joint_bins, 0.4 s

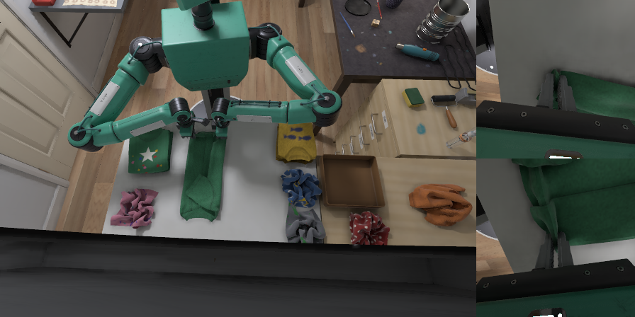R joints 76 42 -84 143 -100 93 21, 331 -126 17, 1 5 -100, 98 -18 0, 7. L joints 97 20 -103 130 88 -75 9, 352 12 16, -1 -4 -100, 98 -18 0, 8. Torso joints 480. Base. Camera 857 22 970, -37 4 -93, 14 99 -1

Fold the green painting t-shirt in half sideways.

135 127 135 127 140 133 128 15 133 130 135 126 139 125 123 15 128 128 128 128
